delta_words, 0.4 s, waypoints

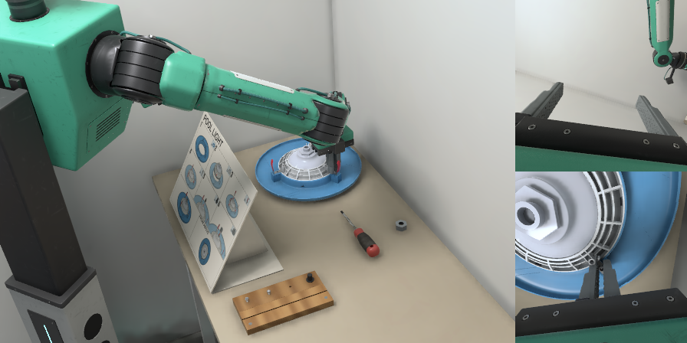R 99 1155 1615, 0 100 0, 92 1 39, 8. L -298 795 1608, 95 -27 14, 27 96 2, 110. Base. Camera 1202, -6 58 81, 99 10 0

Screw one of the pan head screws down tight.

R right 0 ccw 12 open 5 L right 1 away 1 tipaway 0 B500500500
